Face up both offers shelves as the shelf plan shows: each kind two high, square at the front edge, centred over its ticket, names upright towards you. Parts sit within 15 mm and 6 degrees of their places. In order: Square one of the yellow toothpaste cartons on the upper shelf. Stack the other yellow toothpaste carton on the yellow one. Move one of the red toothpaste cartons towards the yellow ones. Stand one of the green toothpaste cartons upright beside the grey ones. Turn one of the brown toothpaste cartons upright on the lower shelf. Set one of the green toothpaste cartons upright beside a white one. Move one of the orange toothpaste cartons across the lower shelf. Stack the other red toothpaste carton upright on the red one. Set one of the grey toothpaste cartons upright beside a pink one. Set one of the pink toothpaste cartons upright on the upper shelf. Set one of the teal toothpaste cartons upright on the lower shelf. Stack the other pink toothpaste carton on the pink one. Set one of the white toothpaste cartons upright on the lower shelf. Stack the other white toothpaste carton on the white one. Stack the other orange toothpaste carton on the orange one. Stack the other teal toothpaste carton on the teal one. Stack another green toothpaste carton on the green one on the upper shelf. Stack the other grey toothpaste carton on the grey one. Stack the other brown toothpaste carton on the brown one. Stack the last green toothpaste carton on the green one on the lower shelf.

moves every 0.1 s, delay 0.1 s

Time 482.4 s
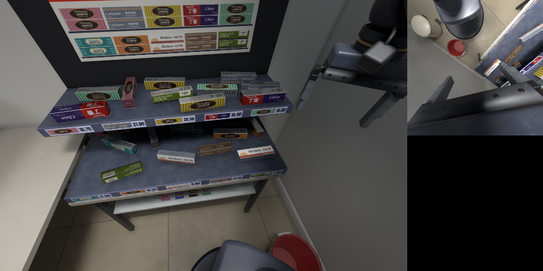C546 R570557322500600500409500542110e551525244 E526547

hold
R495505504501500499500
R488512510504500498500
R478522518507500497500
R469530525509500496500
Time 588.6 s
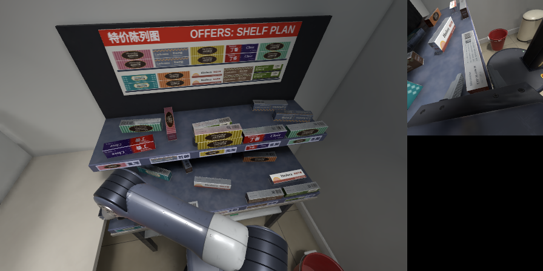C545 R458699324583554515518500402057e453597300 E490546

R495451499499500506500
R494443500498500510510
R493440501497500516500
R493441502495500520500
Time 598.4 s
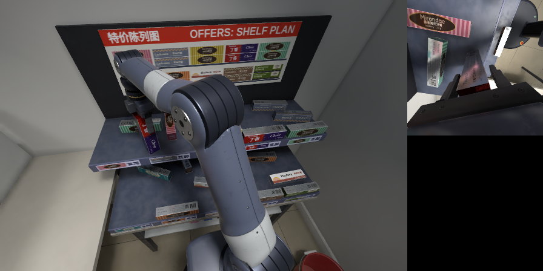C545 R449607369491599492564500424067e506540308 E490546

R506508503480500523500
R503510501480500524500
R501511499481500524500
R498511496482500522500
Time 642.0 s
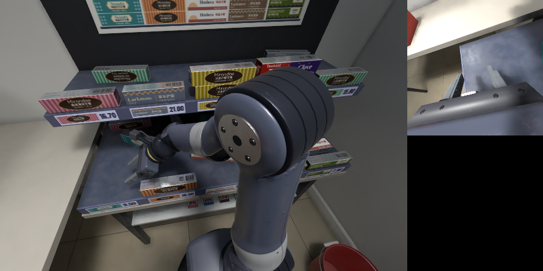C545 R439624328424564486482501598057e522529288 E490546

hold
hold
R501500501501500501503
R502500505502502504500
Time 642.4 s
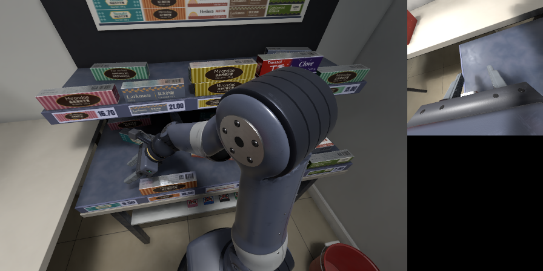C545 R439623328424564486482501598058e522529288 E490546

R503499510504504508500
R503497515507505512500
R504496520509506516500
R505496524510507519500
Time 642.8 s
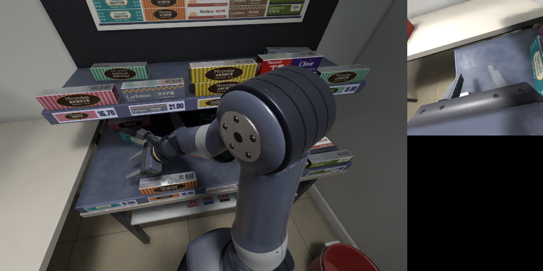C545 R439622332417555493487493599060e522529289 E490546

R506494528510508521500
R507491532510509523500
R509490536509510524500
R510490542505510522500
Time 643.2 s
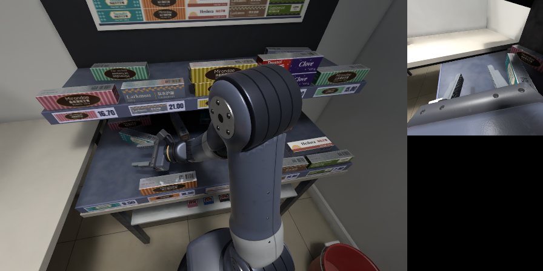C545 R441620345404527510504477597060e520532300 E490546

R510491545500509518500
R508498538496507509500
R505505530492506499500
R503511524487505490500
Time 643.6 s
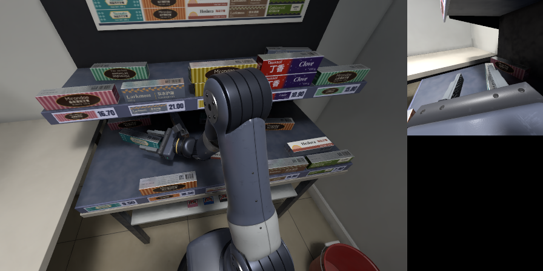C545 R445617364403504525523480595060e517540314 E490546

R503515520485505485500
R503515516486505484500
R503513511488504485500
R502511508490504487500
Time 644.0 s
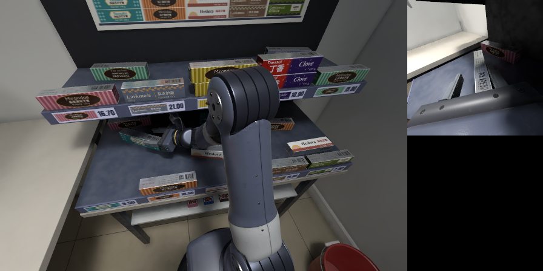C545 R446623372408526528527494596060e519538312 E490546

R502508507492504489500
R502504504495502494500
hold
hold
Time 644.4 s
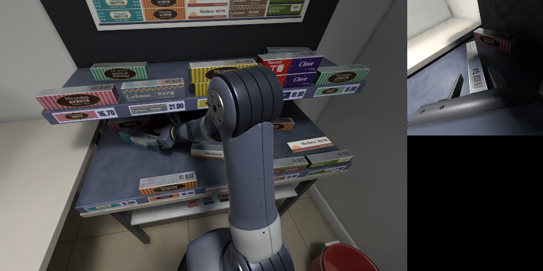C545 R447627375414544527531501595060e519537310 E490546

hold
R494510502
R489520504
R488521504
R491515503
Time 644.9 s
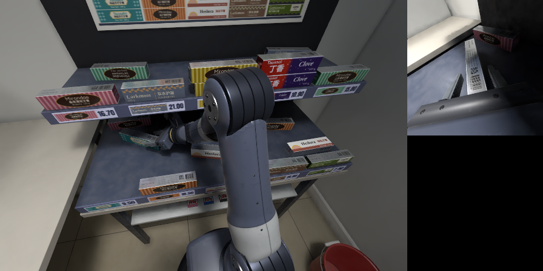C545 R444631376414544527531501595060e516539313 E490546

R495508502
hold
hold
R501499499501500500460
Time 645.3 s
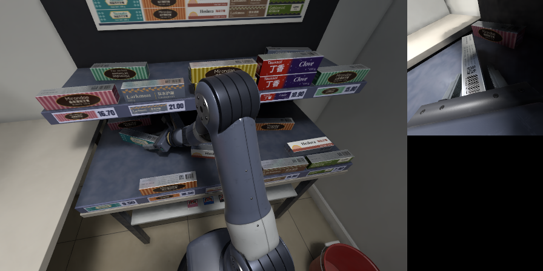C545 R441636377414543527531501595060e514542317 E490546

R501499499500500500460
R501499499500500500460
R501499500500500500460
R501499499500500500460
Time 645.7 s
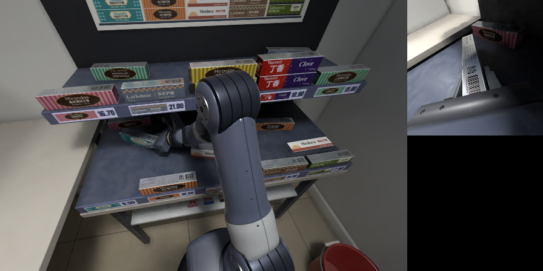C545 R441636377414543527531501595044e514542316 E490546

hold
hold
R500499500
hold
hold
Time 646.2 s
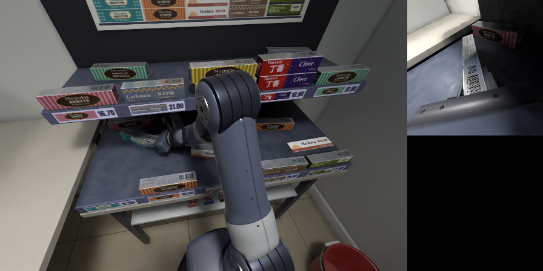C545 R441636377414544527531501595035e514542316 E490546

hold
R503492497502499500500
R508485492504499499500
R517485482508500496500
R526489473512500494500
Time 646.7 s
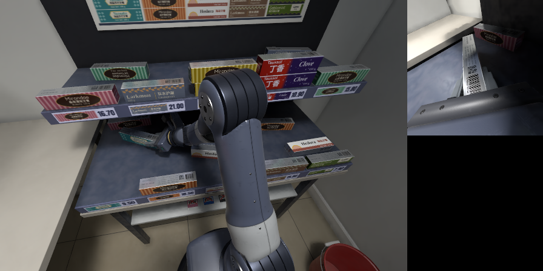C545 R444632375415544529530496595035e515540314 E490546

R534488468512499490500
R538485468510498486500
R535484474506498486500
R529484480502499487500
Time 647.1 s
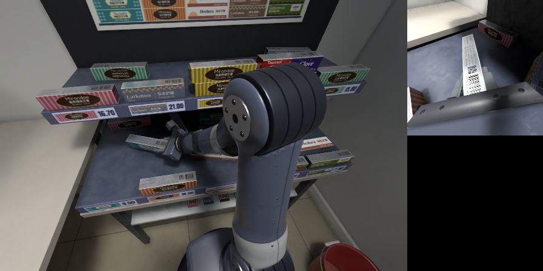C545 R458627361422552535526476593035e524531297 E490546

R525485485500499487500
R523486488499499487500
R522487491499500488500
R522486491498500488500
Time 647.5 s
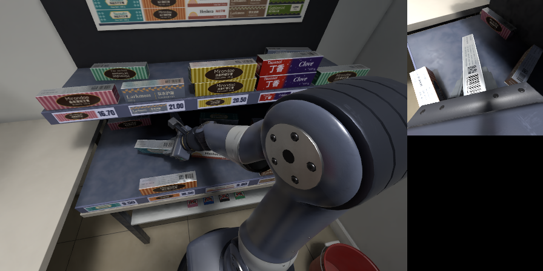C545 R469621355433566534519471594035e532526279 E490546

R523485491497499486500
R526484491497499484500
R532483490497499481500
R538481489495498477500
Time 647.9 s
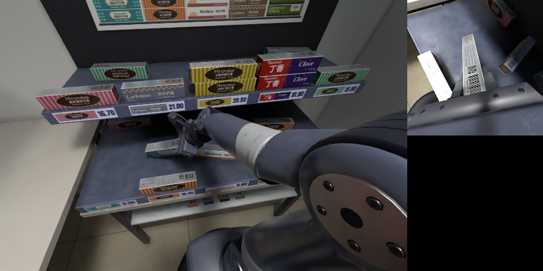C545 R479615351449580530511471595035e538526267 E490546

R543481489494498473500
R545482489494498471500
R545484490494498471500
R545486492493498471500
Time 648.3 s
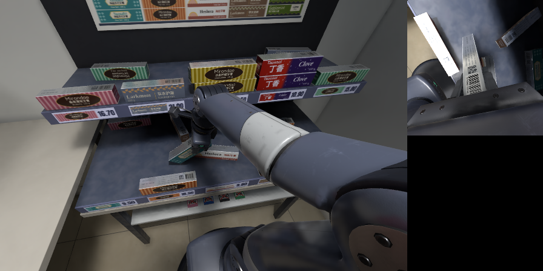C545 R498607346484596522496477597035e541526260 E490546

R541491494493498473500
R536494494493497475500
R529496495495498480500
R522497497496499485500
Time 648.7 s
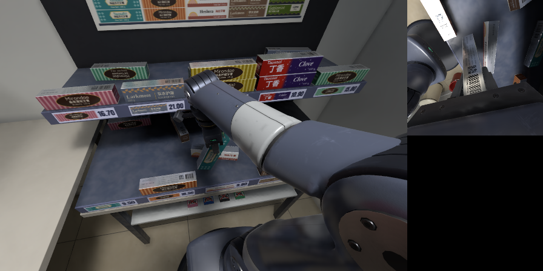C545 R515604342521597513486490599035e540526262 E490546

R512499499
R504499500499500497500
hold
hold
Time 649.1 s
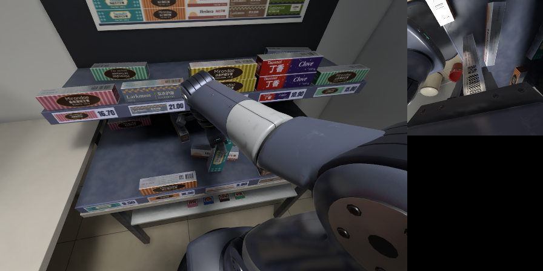C545 R519604342531595510485494599035e539526265 E490546

hold
hold
R509502499498499494500
R517505498497498489500
R515510497497499490500
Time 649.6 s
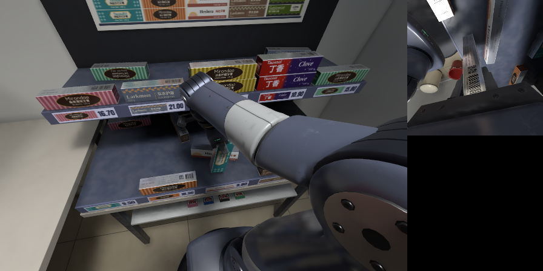C545 R521604342536593509483497599035e539526265 E490546

R508514498498500495500
R503511500499500498500
R502506500500500499524
hold
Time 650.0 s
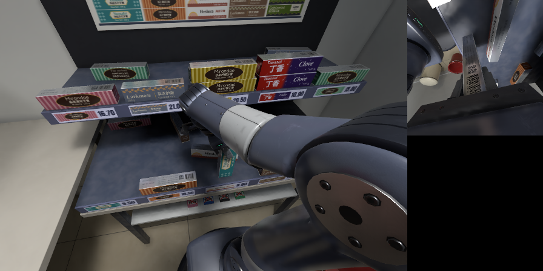C545 R524609341543590507483501598035e537526269 E490546

hold
hold
hold
hold
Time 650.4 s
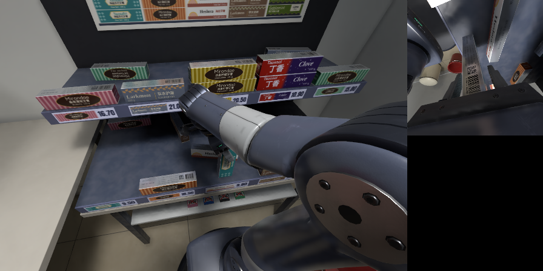C545 R525609341543590507483501598059e537526269 E490546

R500499500500500502500
R498495500499500509500
R497492499497500516500
R499492499496500522500
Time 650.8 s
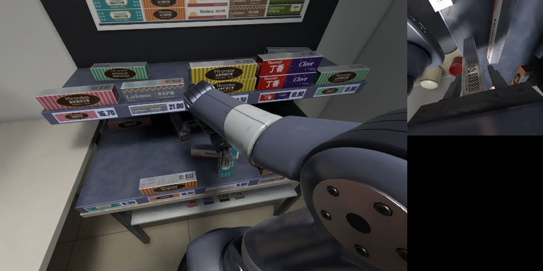C545 R524609341538592506483500598059e538526267 E490546

R501495500496500527500
R504498501495500529500
R506501501495500528500
R506506501495500529500
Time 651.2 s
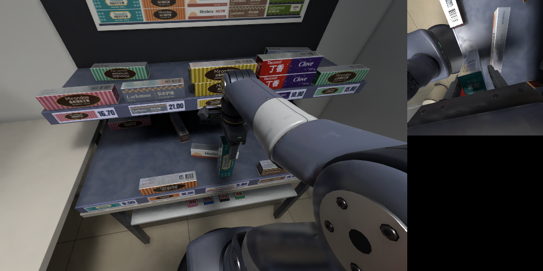C545 R524606341501600499482501598059e538526262 E490546

R506510501495500529500
R505514501495500528500
R502517500496500527500
R499518500496500527500
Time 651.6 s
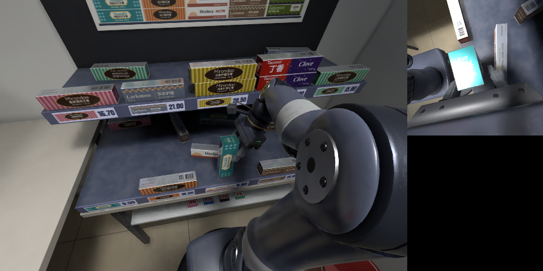C545 R526610342459591492482501598059e536526270 E490546

R496517499496500524500
R494516499496500520500
R492514498497500515460
R495508499499500508460
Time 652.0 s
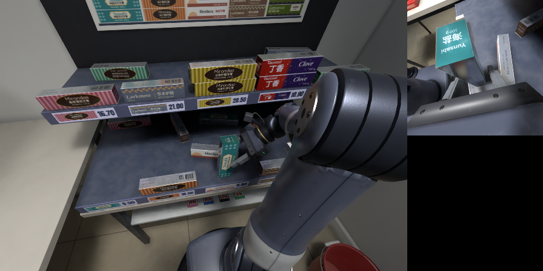C545 R524619341427567487482500598059e542527286 E490546

R498502499500500502460
R500500499500500500460
R500500499499500500462
hold
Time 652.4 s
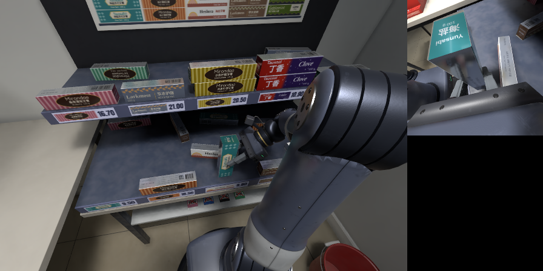C545 R523620341424564486482500598035e544528289 E490546

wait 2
R500500500500500500500
R500499500
R496491499503498500500
R490482499507495501500
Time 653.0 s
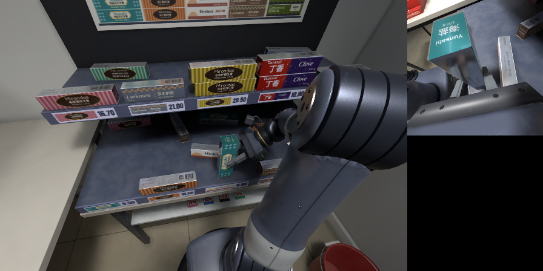C545 R523620341424564486482501598035e544528289 E490546

R476479498517489502500
R461481496527481503500
R449486492532474502500
R442491488535470502500
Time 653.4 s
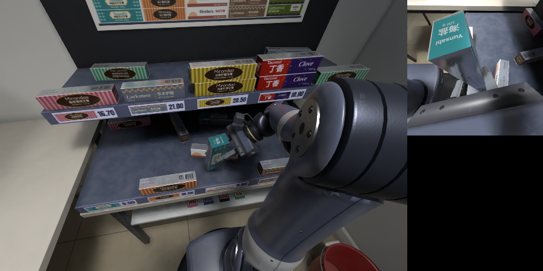C545 R510612340425566489462471587035e539526280 E490546

R440497484535468501500
R440502481534466500500
R440504481533465499500
R441504482532464500500
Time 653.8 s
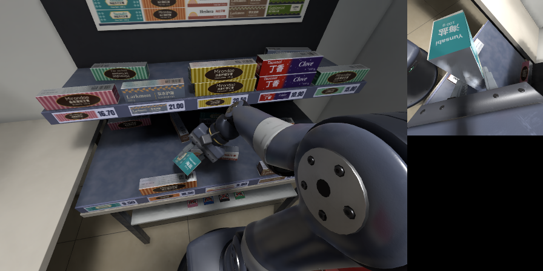C545 R487611333430570489433440543035e537526269 E490546

R440503483532463501500
R441502485531463501500
R441502486531462502500
R440503487531461502500
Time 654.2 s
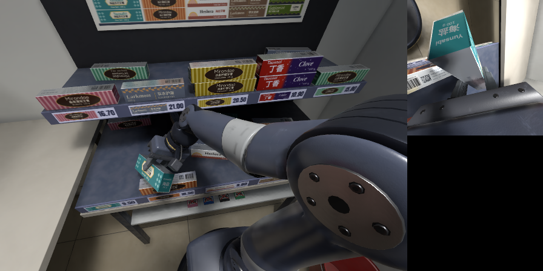C545 R461613326437576488429436472035e536526271 E490546

R441506488531462503500
R442509488531461503500
R448513490528463504500
R456517492525467505500
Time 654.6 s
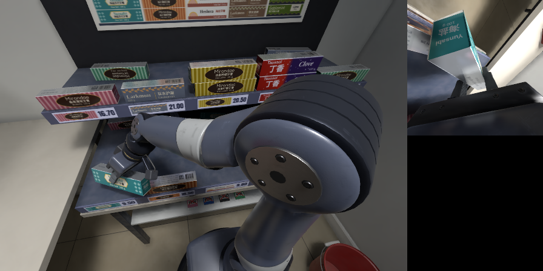C545 R433616319441580488472467410035e526527279 E490546

R471518494519475506500
R482516496513483505500
R492510499506492503500
hold
